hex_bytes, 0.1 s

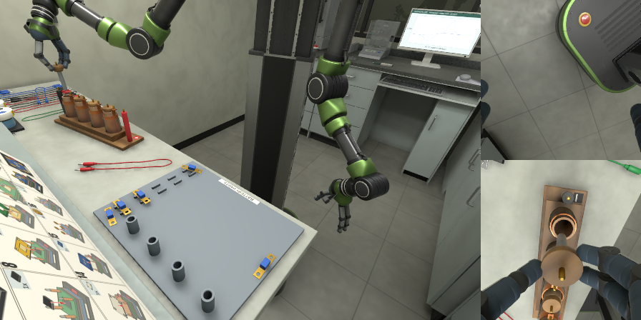R -660 251 936, 1 100 0, 26 0 97, 30, tips 0 -24 145, 12 23 146, -12 23 146. L 375 662 656, -5 99 14, -42 -15 90, 126, tips 0 75 145, 12 -74 147, -12 -74 147. Base. Camera 1337, 3 56 83, 100 -6 0

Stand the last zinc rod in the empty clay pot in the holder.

80980B811800800800E25800800800800800800800800800800800800800800800000800800800800800800800800800800800800
